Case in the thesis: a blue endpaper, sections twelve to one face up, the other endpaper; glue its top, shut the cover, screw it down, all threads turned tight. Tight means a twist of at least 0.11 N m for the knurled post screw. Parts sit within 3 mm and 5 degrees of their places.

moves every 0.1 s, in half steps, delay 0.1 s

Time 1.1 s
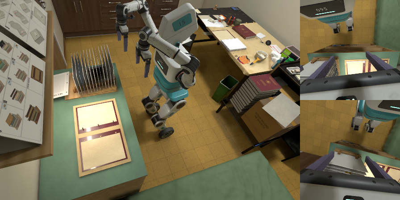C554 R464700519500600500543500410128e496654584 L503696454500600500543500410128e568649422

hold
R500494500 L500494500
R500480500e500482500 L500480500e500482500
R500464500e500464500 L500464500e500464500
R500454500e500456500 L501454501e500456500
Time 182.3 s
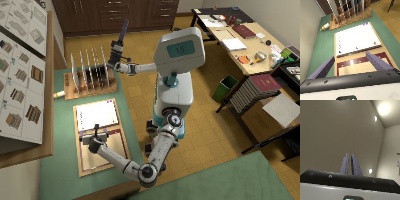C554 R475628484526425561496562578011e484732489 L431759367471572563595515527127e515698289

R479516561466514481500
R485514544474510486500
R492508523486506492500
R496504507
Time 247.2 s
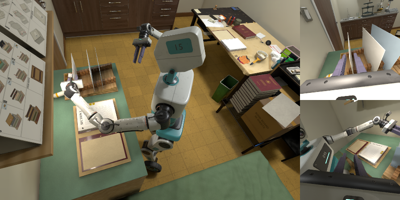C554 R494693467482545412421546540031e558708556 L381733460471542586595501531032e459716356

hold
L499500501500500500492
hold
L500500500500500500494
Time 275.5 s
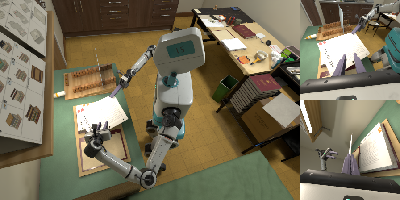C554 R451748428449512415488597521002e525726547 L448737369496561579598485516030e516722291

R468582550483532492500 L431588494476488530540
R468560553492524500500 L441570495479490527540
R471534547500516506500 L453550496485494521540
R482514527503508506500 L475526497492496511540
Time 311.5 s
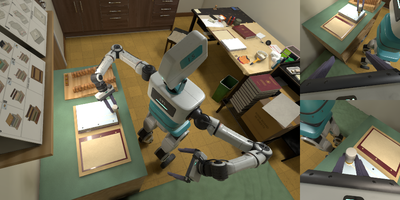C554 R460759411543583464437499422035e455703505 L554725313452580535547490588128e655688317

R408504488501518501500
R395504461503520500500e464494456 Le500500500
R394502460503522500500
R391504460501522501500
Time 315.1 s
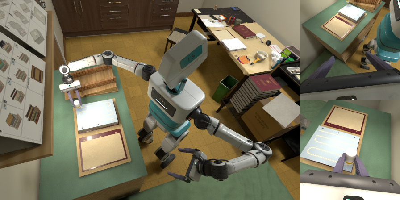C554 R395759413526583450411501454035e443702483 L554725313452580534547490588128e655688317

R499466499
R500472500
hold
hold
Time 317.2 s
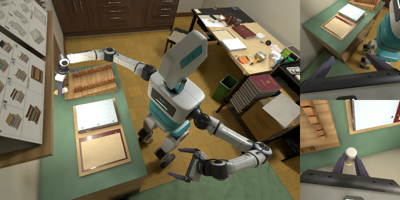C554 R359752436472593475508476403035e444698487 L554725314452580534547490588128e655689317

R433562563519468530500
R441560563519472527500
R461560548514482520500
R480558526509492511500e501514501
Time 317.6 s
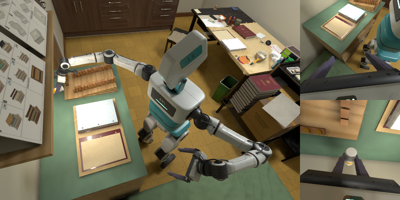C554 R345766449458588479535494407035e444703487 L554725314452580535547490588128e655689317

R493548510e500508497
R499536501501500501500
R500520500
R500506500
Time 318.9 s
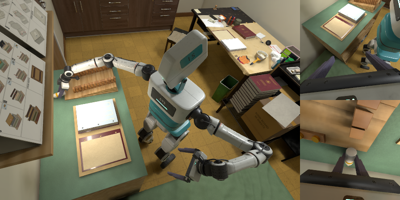C554 R342784452454587481539500408035e444709485 L554725314452580534547490588128e655688317

hold
hold
hold
hold
R507486504
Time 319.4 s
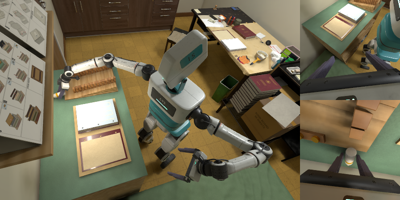C554 R342784452454587481539500408052e444709485 L554725314452580535547490588128e655688317

R516470507
R523458511
R526450511
R526448511500500500500
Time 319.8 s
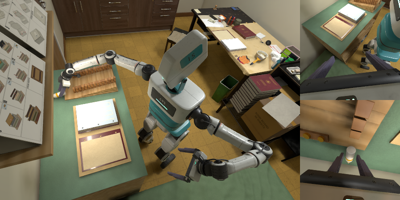C554 R346777454454587481539500408052e446707490 L554725314452580535547490588128e655688317

R517450508503500503497
R486460503513496513500
R453470496524492521500
R438474486529492525500
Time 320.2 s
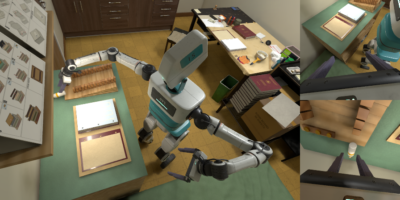C554 R346767455449585486541509409051e449704496 L554725314452580534547490588128e655688317

R439470482527492527500
R450472482523494522500e484492468
R463478486517496517500e487492473
R480488492509498511500
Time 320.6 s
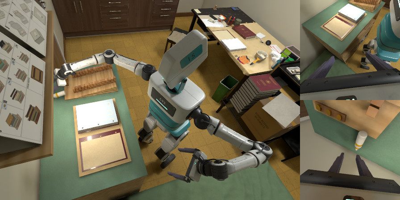C554 R334762452436577498542533415049e445703488 L554725314452580534547490588128e655688317

hold
R500500500500500500500
hold
hold
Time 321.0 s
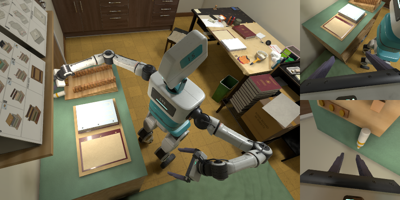C554 R332761451434575500542536417049e444703486 L554725314452580534547490588128e655688317

B499500500
B490500498
B475500494
B461500491
B455500490
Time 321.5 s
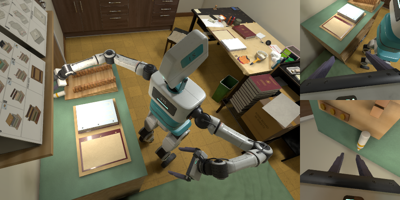C554 R336761455434575500541536416049e448703490 L556726316452580535547490588128e657688320

B458501491
B469501493
B486500497
hold
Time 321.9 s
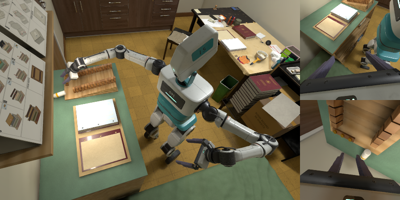C554 R351760474434575502539536415049e463703504 L568725329453580536550491586128e668688329

hold
hold
hold
hold
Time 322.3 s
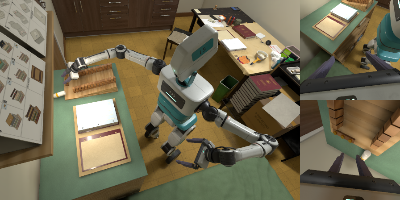C554 R351761474434575502539536415049e463703505 L567725329453580536550490586128e668688329

hold
R514504477510496498500
R531504454521490498500
R540498430530486501500
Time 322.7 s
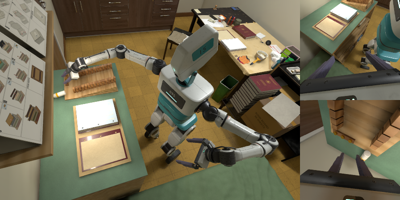C554 R352761472434575503540538417049e463703504 L568725329453580536550490586128e668688329

R546492419535486504500
R547480412535488510500
R544468409530490515500e487488459
R542460409521492518500e485482452
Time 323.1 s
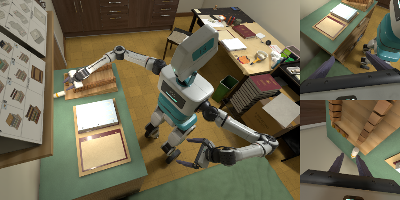C554 R362759455431571515546559433049e461702498 L568725329453580536550490586128e668688329

R539456409514494520500
R537454411510496521500
R540454411504498521500
R543456408497498520500
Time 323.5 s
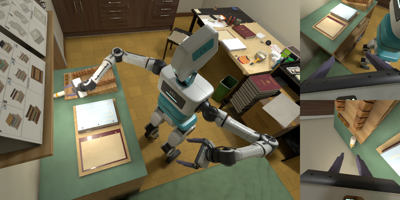C554 R370749435420557519539573444049e458699488 L568725329453580536550490586128e668689329

R546460408495498517500
R547464409492500517500e497490441
R549468408489500514500e498490431
R553474406485502510500e502492432
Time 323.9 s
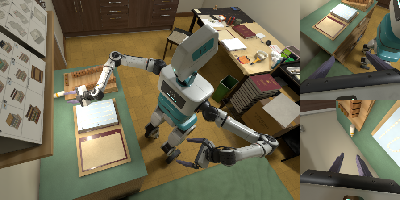C554 R380740415413546517528576441049e456697476 L568725329453580536550490586128e668688329

R554482408482502504500
R557490408480504500500
R560498408479504496500
R564512409480504492500
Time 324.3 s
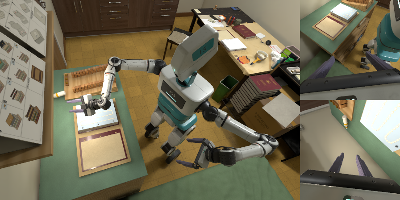C554 R392736394411543513523569431049e457697460 L568725329453580536550490586128e668688329

R566520413481504487500e521508428
R570526417481506482500e525506429
R573532420481506479500e528510432
R576540423484506476500e532516430
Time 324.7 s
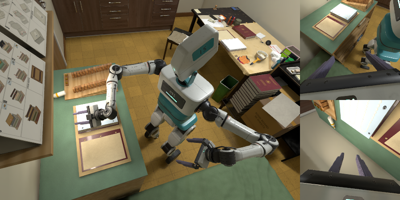C554 R406740375416553509526555421049e462699443 L568725329453580536550490586128e668688329

R577544427486506475500e535518433
R583546433488506472500e536516440
R586548438488506469500
R590550443490506468500
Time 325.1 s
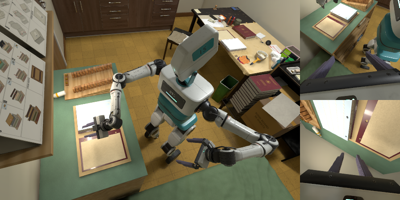C554 R423749358428569507531541414049e469703429 L568725329453580536550490586128e668688329

R591550447491506469500
R594550450493506468500
R597548455494508466500
R601546459495508468500
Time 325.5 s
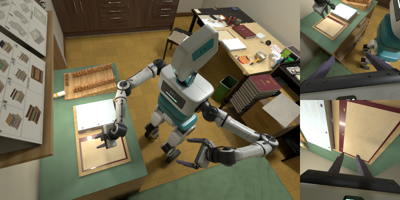C554 R443760346447585505534527410049e478707418 L568725329453580536550490586128e668688329

R603544464495506468500
R606542466497506466500e542508468
R604538471498508467500
R586530478500508472500
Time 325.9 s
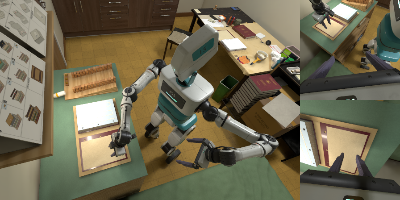C554 R466770338471596505534515407049e488711409 L568725329453580536550490586128e668688329

R565522485501506479500
R534512491500502489500
R511504497
R500500500
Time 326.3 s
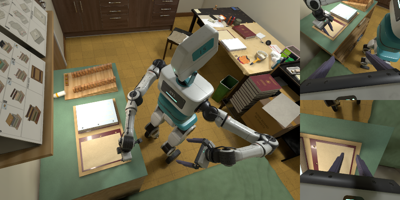C554 R481775334486599506532510406049e495712405 L568725329453580536550490586128e668688329

hold
R500502500
R499516501
R497530503
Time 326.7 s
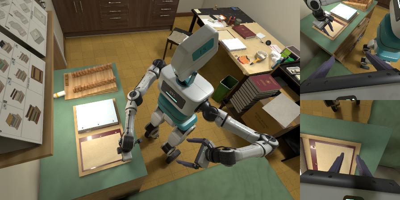C554 R481775334486599505532510406049e495712405 L568725329453580536550490586128e668688329

R497534503
R497532503499500501500
R499526501
R499516499
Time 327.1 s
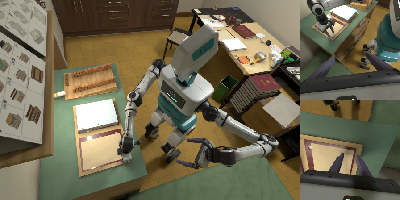C554 R480783334486599505532509406049e495716406 L568725329453580536550490586128e668688329

R500510500
R500508500
R500504500
hold
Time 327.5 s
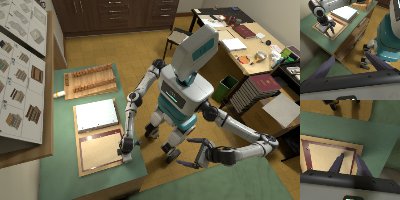C554 R480784334486599505532509406049e495717406 L568725329453580536550490586128e668688329

hold
R500500500
hold
R497498509
R494498514
R494500511
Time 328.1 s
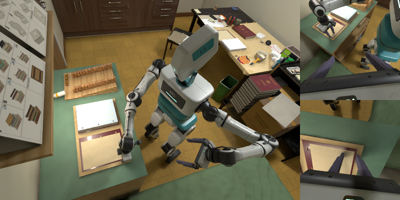C554 R480784335486599505532509406050e494718407 L568725329453580536550490586128e668688329

hold
hold
hold
R497494506499500499500
R497484506496500499500
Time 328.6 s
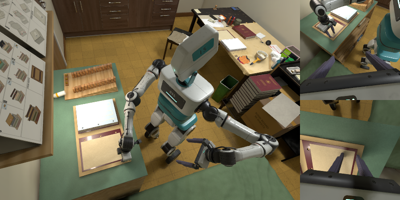C554 R480784335486599504532508406050e492718408 L568725329453580536550490586128e668688329

R496466507494500497500
R496450510494500497500
R494436514497500497500e470474519
R492428520497500497500e468470522
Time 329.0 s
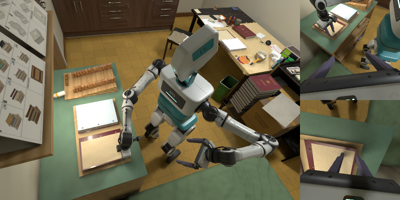C554 R480777336488599498533502405050e486718412 L568725329453580536550490586128e668688329

R489428526493500496500e459480533
R488432530487500493500e451488544
R486440534482500490500
R486448537477500489500
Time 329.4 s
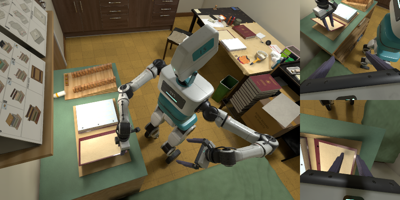C554 R479762340492599490533494406050e478713419 L568725329453580536550490586128e668688329

R485454538474500489500
R485458541474500489500
R482460544476500488500
R482464547476500488500
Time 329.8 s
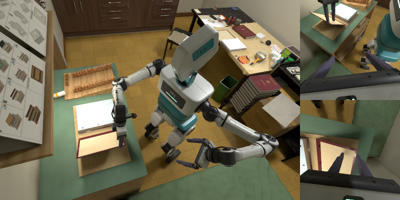C554 R476751347500595469531471410050e467717435 L568725329453580536550490586128e668688329

R481468548476500490500
R481470548476500490500
R479474550477500489500
R482474550474498489500
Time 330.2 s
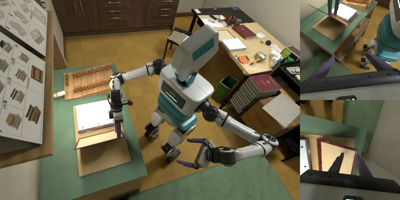C554 R473742356508586450528450418049e461724454 L568725329453580536550490586128e668688329

R482474550472498489500
R482476550472498489500
R481480551473498488500
R482484552473498488500
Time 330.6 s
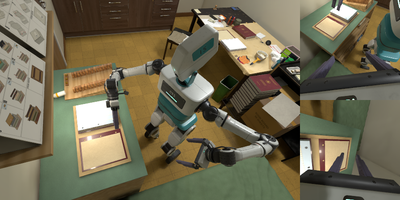C554 R469737367515573433524432431049e461731474 L568725329453580536550490586128e668688329

R481488554472500489500
R481492554472500489500
R481496554472498489500
R481498554472496489500
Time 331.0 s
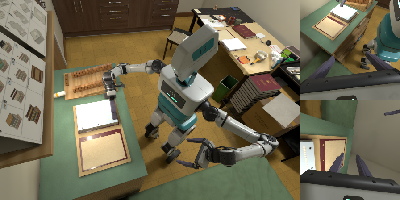C554 R465734379521555419518417448049e468736495 L568725329453580536550490586128e668688329

R481502554470498488500
R482506552473498488500
R483502545482500493500
R488494535489502497500
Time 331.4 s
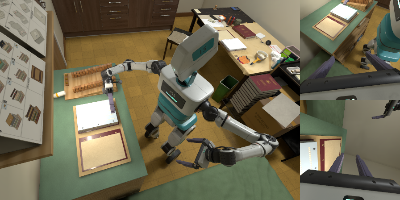C554 R461734391526534410511406468049e479741511 L568725329453580536550490586128e668688329

R495494520496502499500
hold
hold
hold
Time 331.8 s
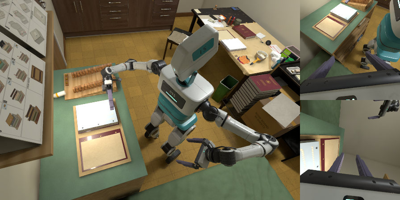C554 R459733396525529408509404473049e483743514 L568725329453580536550490586128e668688329

hold
hold
R493500518496508501500
R485502541494516503500
R481512557496520504500
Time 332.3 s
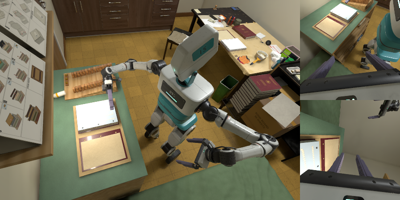C554 R459733398523528407509404473049e485743516 L568725329453580536550490586128e668688329

R477520564497522506500
R477528567499528507500
R478534565499532510500
R478540562500530511500
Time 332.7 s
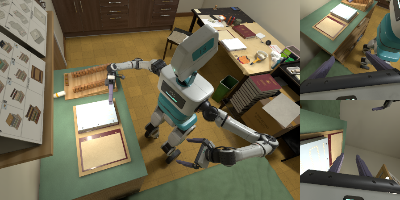C554 R454737411505526404509404474049e500748525 L568725329453580536550490586128e668688329

R479546558502528510495
R482550550503526508500e582518511
R488550541506522508500
R489544531506516508500
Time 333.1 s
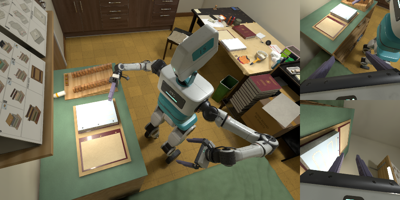C554 R450747424482527405510405471049e520754528 L568725329453580536550490586128e668688329

R492534523506512506500
R496518513504508504495
hold
R500500500500500500495
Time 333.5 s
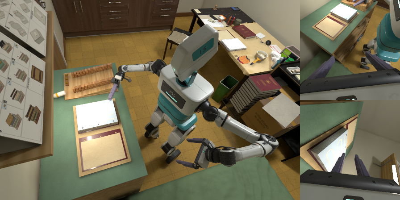C554 R448754430471529409512407466039e530756528 L568725329453580536550490586128e668688329

hold
R500500497500500500495
hold
R500500500500500500495
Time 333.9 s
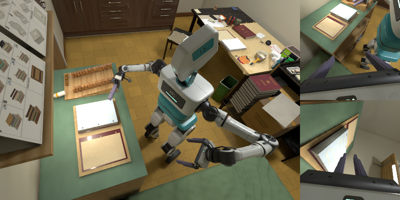C554 R448754429471529409512407466029e530756528 L568725329453580536550490586128e668688329

hold
R500500500500500500495
hold
R500500500500500500495
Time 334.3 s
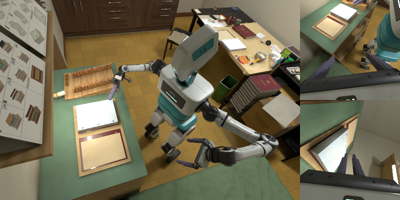C554 R448754429471529409512407466019e530756528 L568725329453580536550490586128e668688329

hold
R500500500500500500496
hold
R500500500500500500497
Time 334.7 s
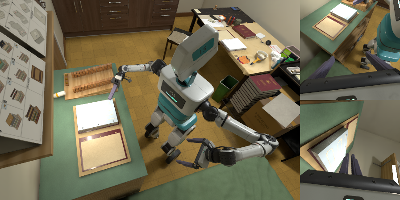C554 R448754429471529409512407466010e530756528 L568725329453580536550490586128e668688329

hold
R500500500500500500497
hold
hold
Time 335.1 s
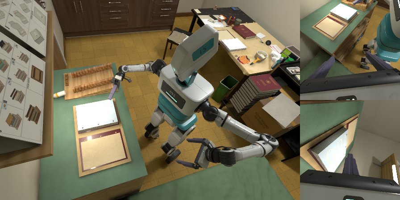C554 R448754429471529409512407466000e530756528 L568725329453580536550490586128e668688329

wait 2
R511496474503490500540
R522492446506478500540
R528490426511470500540
R530492418517464500540
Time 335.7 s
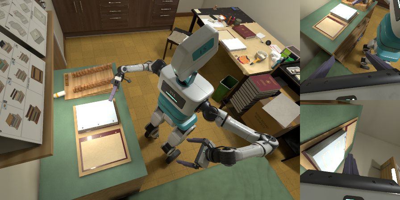C554 R451753424478531407515407466006e523755528 L568725329453580536550490586128e668688329

R523496419524466498523
R513498424527472498500e357414480
R504502436525480497500e378412473
R495502451521488496500e408426468
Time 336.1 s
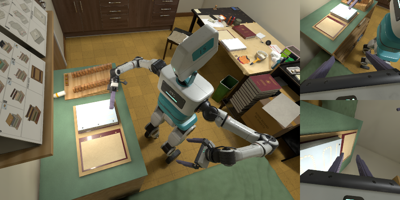C554 R455752406501546411523414456051e494742526 L568725329453580536550490586128e668688329

R493502459518492496500e432460455
R491504460518492496500e446498438
R494504449520492494500
R497504435524492493500
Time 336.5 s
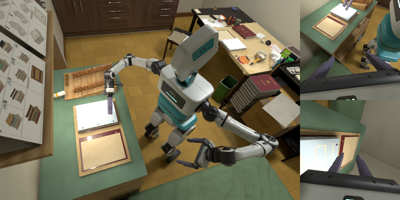C554 R454753396510559420525421445051e477733516 L568725329453580536550490586128e668688329

R501504425527492493500
R508506415531494494500
R516508409532494495500
R525510406534494497500
